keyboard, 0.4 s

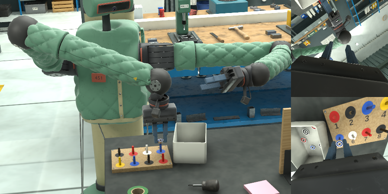R 16 713 1436, 0 100 0, -100 0 -9, 21. L 182 549 1511, -93 0 -36, 26 -70 -66, 40. Camera 778, -2 36 93, 100 5 0

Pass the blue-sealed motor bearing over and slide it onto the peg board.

R> f2 x4
